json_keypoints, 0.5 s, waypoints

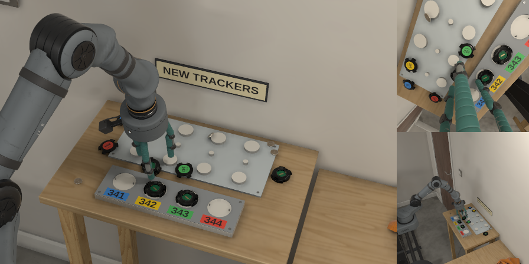R 623 -46 50, 19 -1 -98, -30 -95 -5, 72. Base. Camera -305 -474 1104, 69 23 -69, 33 -94 1
{"arm": {"points": [600.3, -45.0, 168.2, 636.8, -2.3, 52.7, 609.6, -89.8, 48.2]}, "base": [0.0, 0.0, 0.000]}

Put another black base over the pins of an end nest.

{"arm": {"points": [616.6, -32.6, 157.5, 637.6, 9.5, 37.9, 662.7, -78.3, 46.6]}}
